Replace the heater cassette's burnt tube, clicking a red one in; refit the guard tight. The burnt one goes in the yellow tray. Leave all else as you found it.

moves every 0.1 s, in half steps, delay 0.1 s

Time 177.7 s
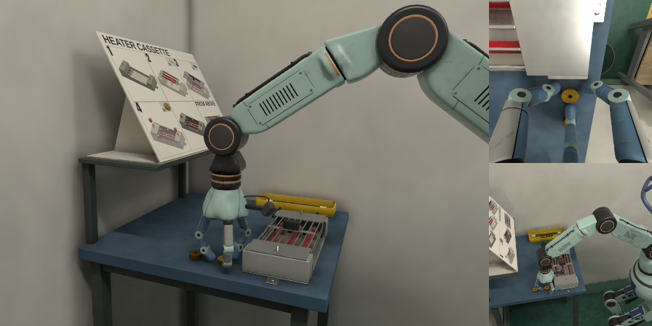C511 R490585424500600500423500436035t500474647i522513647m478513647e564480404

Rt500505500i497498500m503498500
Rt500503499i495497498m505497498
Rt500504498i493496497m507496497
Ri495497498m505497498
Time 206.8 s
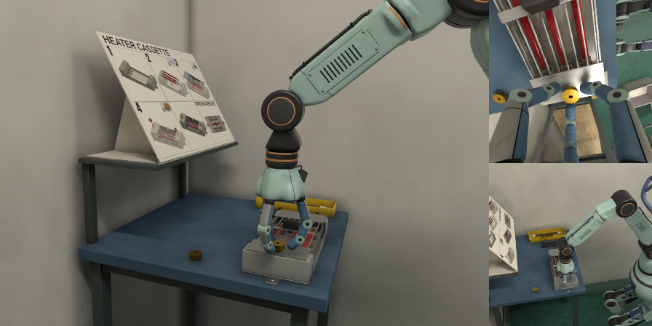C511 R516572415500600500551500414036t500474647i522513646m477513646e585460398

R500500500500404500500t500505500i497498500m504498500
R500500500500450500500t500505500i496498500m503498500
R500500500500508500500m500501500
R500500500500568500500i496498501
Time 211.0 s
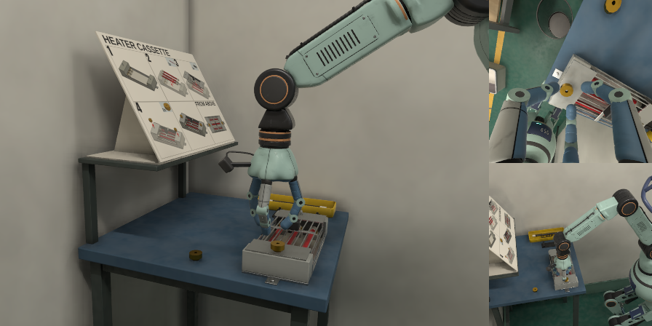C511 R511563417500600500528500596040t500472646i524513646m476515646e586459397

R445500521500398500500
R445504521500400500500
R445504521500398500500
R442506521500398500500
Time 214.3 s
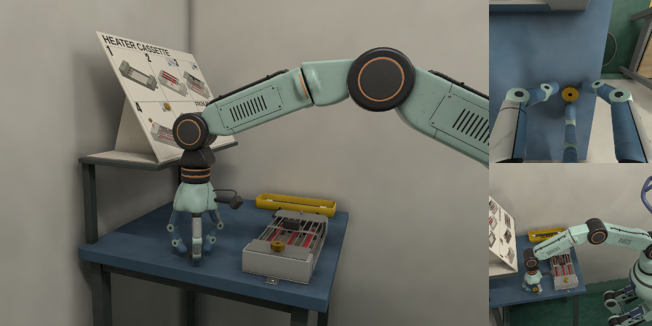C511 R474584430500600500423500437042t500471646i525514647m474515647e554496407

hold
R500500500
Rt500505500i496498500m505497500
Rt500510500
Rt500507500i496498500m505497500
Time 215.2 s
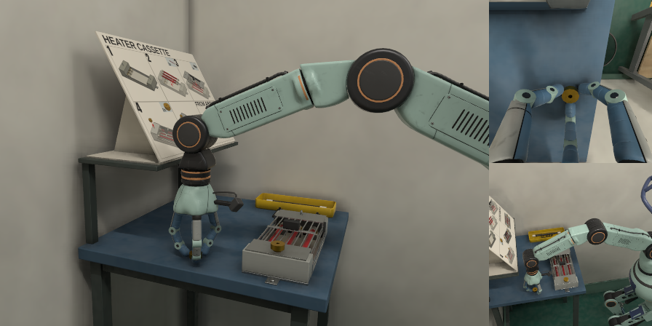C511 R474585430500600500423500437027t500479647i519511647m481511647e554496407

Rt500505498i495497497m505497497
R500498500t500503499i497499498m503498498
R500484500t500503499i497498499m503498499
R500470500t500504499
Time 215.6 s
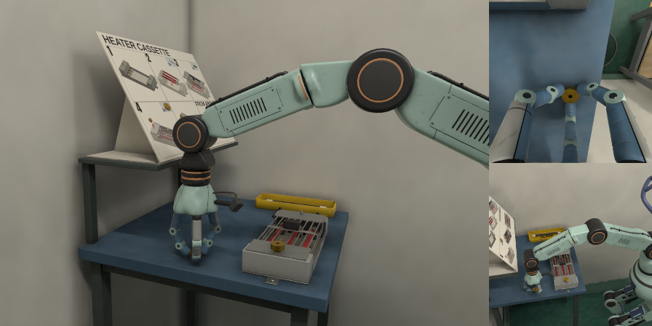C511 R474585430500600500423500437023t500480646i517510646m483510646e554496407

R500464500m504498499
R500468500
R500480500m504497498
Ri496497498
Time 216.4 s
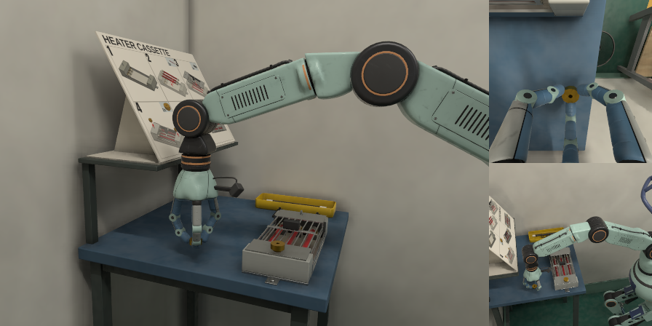C511 R474578430500600500423500437023t500481646i517510646m483510646e555493406

R508464506500474500500
R523442513500458500500i495497498
R535432523500446500500m505496498
R558448536498442499500t500505498
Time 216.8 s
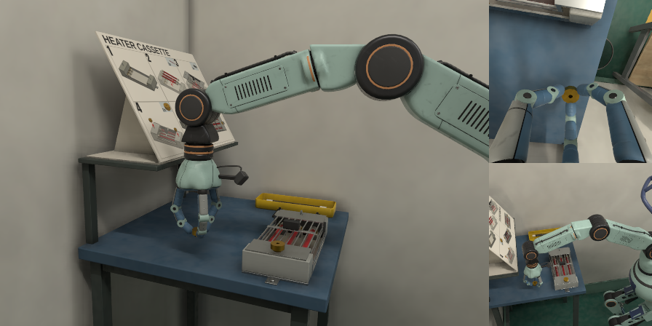C511 R476570432500600500436500423023t500481646i517510646m483510646e558489406

R574472548498444499500
R584488554500450500500
R586496555500454500500
R586500555501456498500
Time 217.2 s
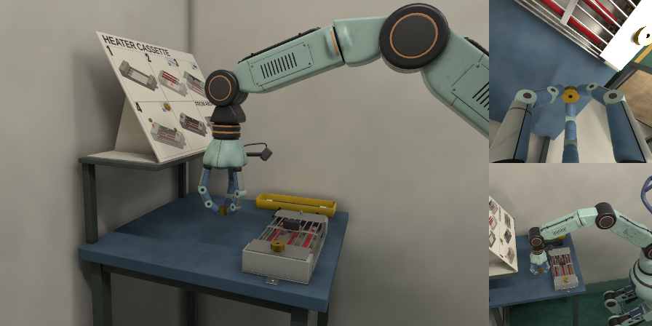C511 R491563442500600500472499404023t500481646i517510646m483510646e569476409

R585502557501456498500
R585502557501456498500
R587500556501454498500
R586500555500454500500
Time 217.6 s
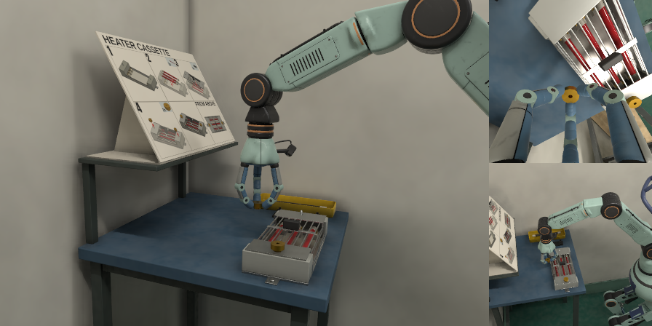C511 R510563454500600500505500400023t500481646i517510646m483510646e579468412

R584500554500456500500
R579500551501460498500
R571500545501464498500
R553502536501472498500
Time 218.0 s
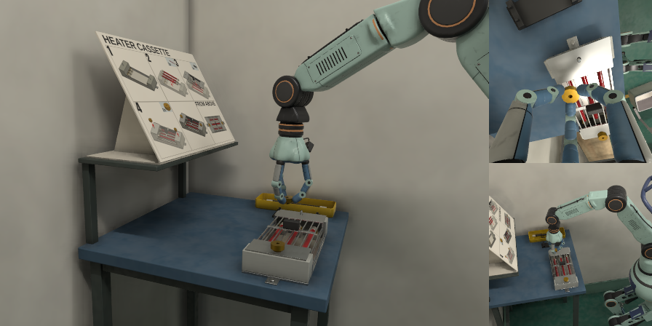C511 R528563466499600500537500407023t500481646i517510646m483510646e588463414

R535500523501480498500
R517500511
hold
hold
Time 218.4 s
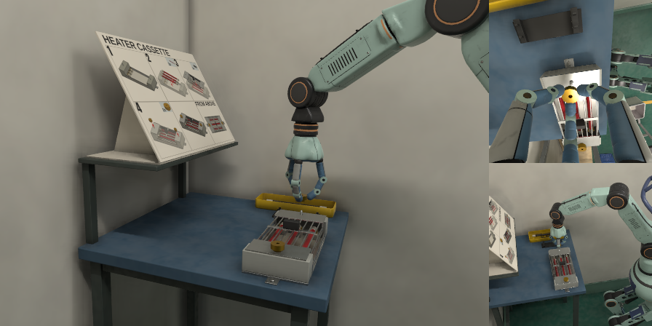C511 R536563471500600500551500414023t500481646i517510646m483510646e591462415

hold
hold
R501512498500498500500
R501526498
R501528498
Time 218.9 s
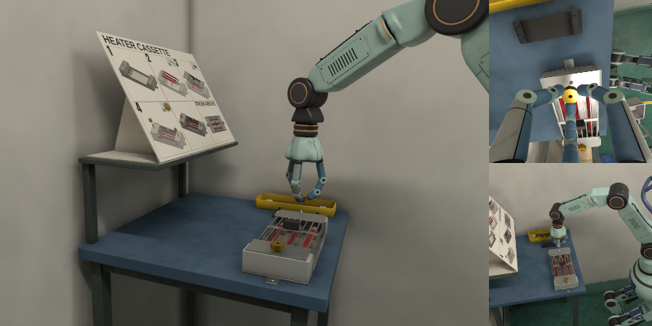C511 R536564471500600500551500414023t500481646i517510646m483510646e591462415

R500524500
R500518500
R500516500
R500514500
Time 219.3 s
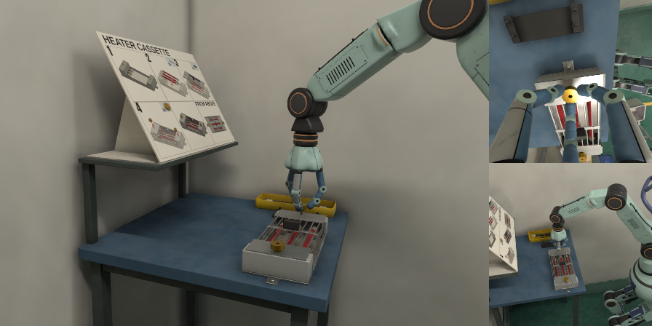C511 R537570471500600500551500414023t500481646i517510646m483510646e589464417

R500512500
R502506501
hold
hold
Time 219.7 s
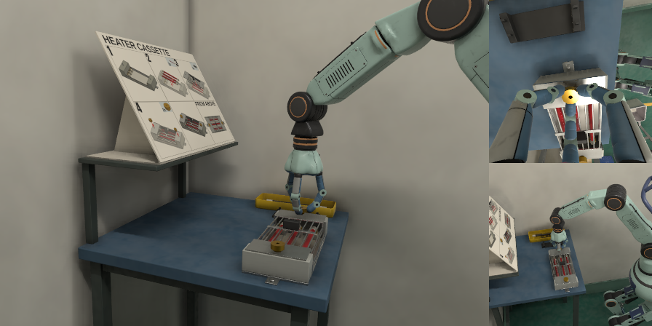C511 R537572471500600500552500414022t500481646i517510646m483510646e589464417

R500504500500550500500
R502504501500600500500
R502504501500618500500
R502504501500620500500
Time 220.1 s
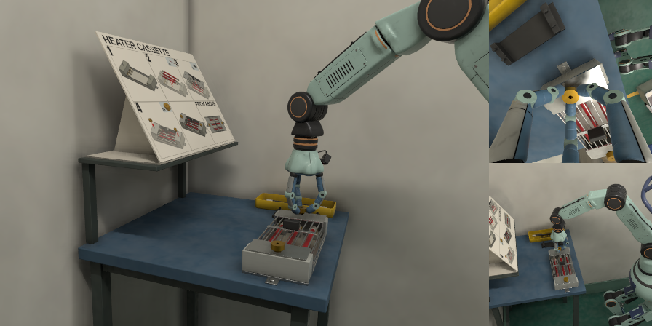C511 R537572471500600500507500400022t500481646i517510646m483510646e589464417

R502504501500620500500
R500504500500620500500
R501504498498622499500
R501504498498622499500
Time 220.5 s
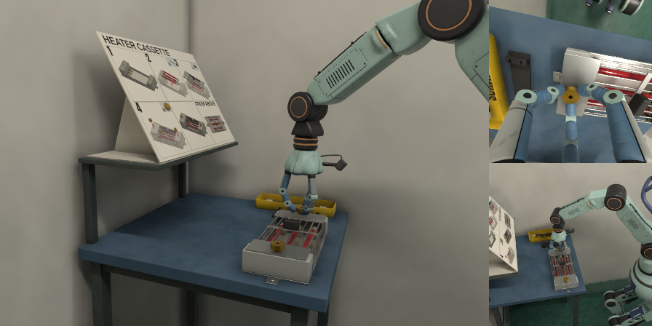C511 R537572471500600500427500431022t500481646i517510646m484510646e589464417

R500504500500622500500
R501504498500622500500
R501504498500622500500
R500504500500622500500
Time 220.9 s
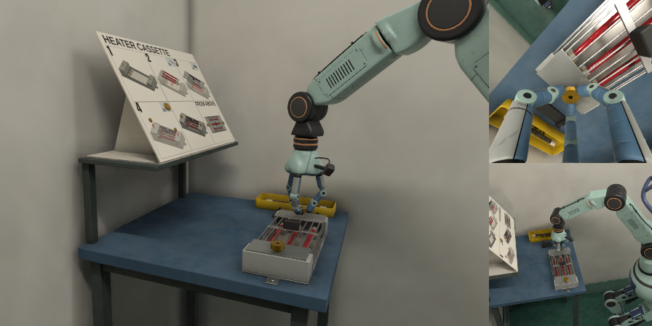C511 R537572471500600500401500514022t500481646i517510646m484510646e589464417

R500504500500622500500i496498499m505495497
R500504500500620500500
R500504500500620500500
R498504499500620500500
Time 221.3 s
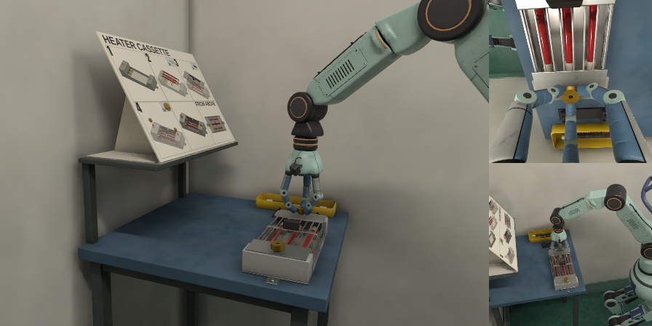C511 R537572471500600500449500586022t500481646i517510646m484510646e589464417

R498502499500622500500
R500502500500622500500
R500504500500620500500
R499504502500622500500
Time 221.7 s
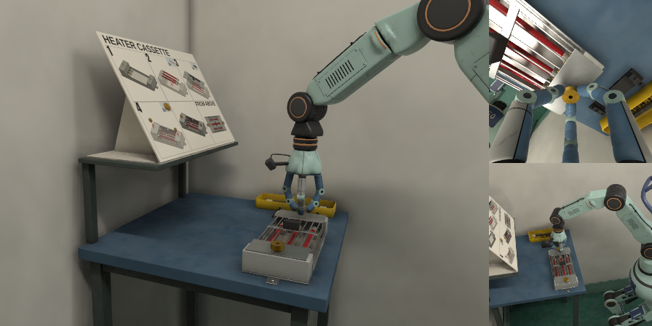C511 R537572471500600500535500594022t500481646i517510646m484510646e589464417

R499502502500624500500
R499502502502622501500
R500502500502622501500
R500502500500622500500
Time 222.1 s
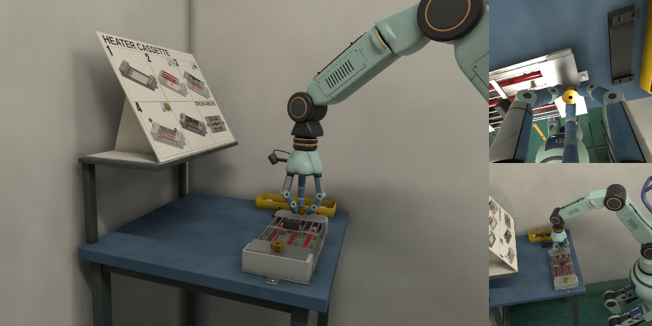C511 R536572471500600500595500530022t500481646i517511646m483510646e589464417

R501502503500622500500
R501502503500614500500
R502502501500570500500
R500502500500526500500
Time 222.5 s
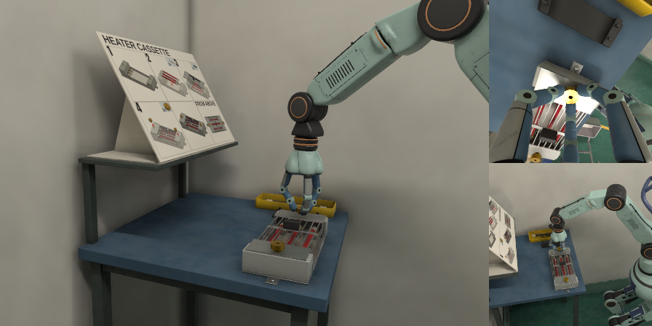C511 R536572471499600500587500450022t500481646i517511646m483510646e589464417

hold
hold
R502502501499496497500t500504499i497498499m503496499
R502502501499486497500t500501500i499499500m501499500
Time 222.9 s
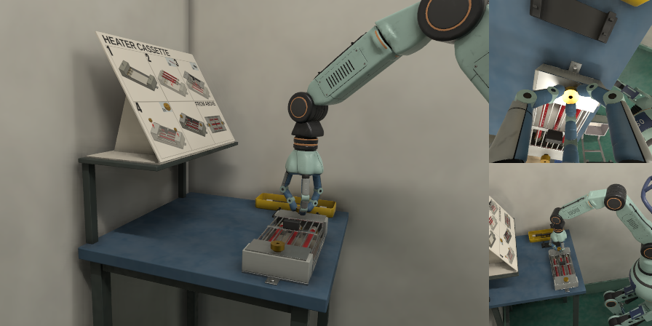C511 R537572471500600500584500446023t500481646i517511646m483510646e589464417

R500504500500446500500t500499500i501501500m499501500
R500504500500406500500t500497500i503501500m498502500
R502504501500384500500t500495500i505502500m496503500
R500502500500380500500
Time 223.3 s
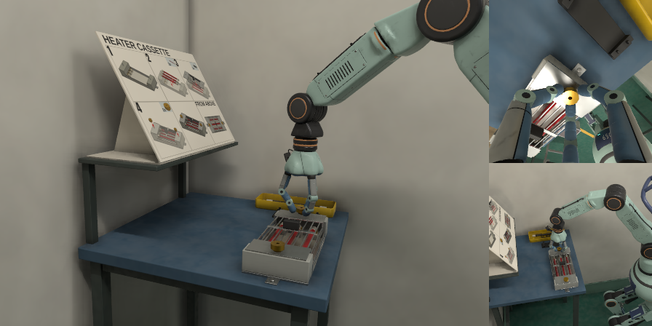C511 R537572471500600500600500492027t500478646i518512646m482511646e589465417

R500500500499382502500
R500500500499382502500t500498500
R501500503500382500500i501500500m499500500
R499500502500384500500i501500500m499500500
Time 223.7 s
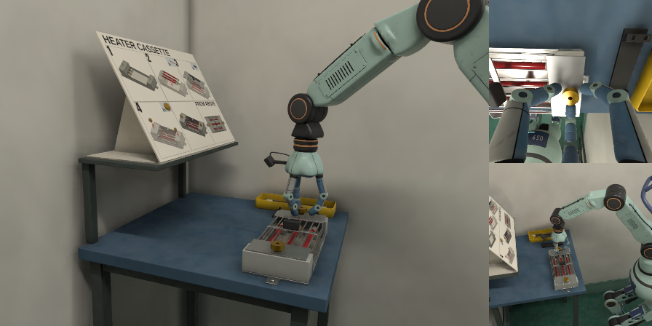C511 R537573471500600500569500572034t500475646i521513646m479513646e589465418

R500500500500382500500t500499500i501500500
R500500500500382500500
R500500500500382500500
R500500500500380500500m499500500
